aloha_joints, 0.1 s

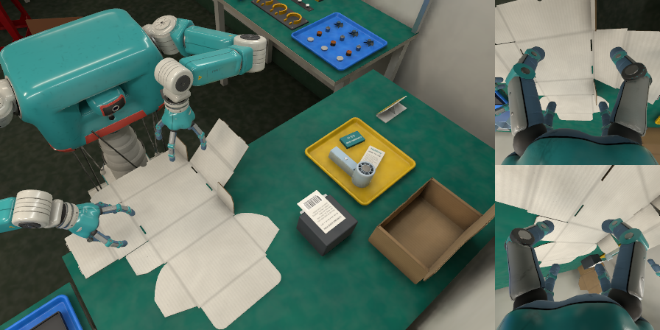R joints 64 55 -36 103 93 -75 -26, 521 -151 104, 17 59 -79, 10 79 61, 91, tips 0 -51 123, 52 0 123, 0 53 123, -54 0 123. L joints 97 48 -55 106 102 -101 32, 429 103 178, 4 -10 -99, -63 77 -10, 116, tips 0 64 124, 65 0 124, 0 -65 124, -65 0 124. Torso joints 265. Base. Camera 1050 -123 941, -47 35 -81, 59 81 0
[1.687, 0.831, -0.952, 1.856, 1.780, -1.758, 0.552, 0.92, 0.000, 0.064, 0.124, 0.065, 0.000, 0.124, 0.000, -0.065, 0.124, -0.065, 0.000, 0.124, 1.122, 0.967, -0.636, 1.802, 1.617, -1.313, -0.462, 0.72, 0.000, -0.051, 0.123, 0.052, 0.000, 0.123, 0.000, 0.053, 0.123, -0.054, 0.000, 0.123, 0.265, 0.000, 0.000, 0.000]

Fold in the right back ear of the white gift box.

[1.705, 0.731, -1.087, 1.791, 1.728, -1.735, 0.684, 0.94, 0.000, 0.066, 0.124, 0.066, 0.000, 0.123, 0.000, -0.066, 0.123, -0.066, 0.000, 0.124, 1.022, 0.974, -0.493, 1.627, 1.817, -1.290, -0.948, 0.64, 0.000, -0.046, 0.123, 0.047, 0.000, 0.123, 0.000, 0.047, 0.123, -0.049, 0.000, 0.123, 0.263, 0.000, 0.000, 0.000]
